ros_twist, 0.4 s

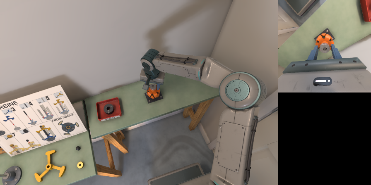R 626 1 114, 1 0 -100, 53 85 1, 44. Base. Camera 198 123 907, 47 -5 -88, -30 -95 -11

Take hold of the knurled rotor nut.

twist: {linear: {x: 0.001, y: -0.001, z: 0.000}, angular: {x: 0.00, y: 0.00, z: -0.52}}
gripper: {position: 0.000}
cmd_vel: {linear: {x: 0.000, y: 0.000}, angular: {z: 0.000}}
